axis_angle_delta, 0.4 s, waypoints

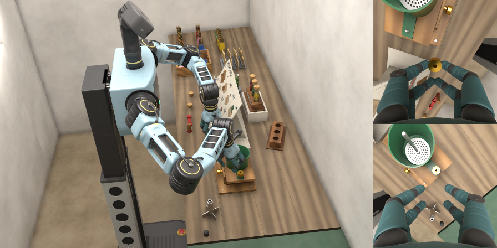R 383 -171 987, 14 15 -98, 72 -69 0, 36, tips 18 -26 131, 19 26 131, -19 26 131, -19 -26 131. L 334 88 954, 0 0 -100, -95 -33 0, 19, tips 19 17 130, 19 -17 131, -19 -6 127, -19 6 127. Base. Camera 211 -1458 2175, 1 80 -60, 99 -7 -8

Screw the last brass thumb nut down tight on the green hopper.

right position: 0.0 0.0 0.0; gripper: 3.6; thumb: 0.0 0.0 0.0; index: 0.0 0.0 0.0; middle: 0.0 0.0 0.0; ring: 0.0 0.0 0.0
left position: 7.5 -2.2 -0.8; rotation: -0.01 -0.01 1.00 4.4; gripper: 0.4; thumb: 0.0 -1.0 -0.4; index: 0.0 1.5 -0.5; middle: 0.0 0.5 -0.2; ring: 0.0 -0.5 -0.2
base: 0.0 0.0 0.0
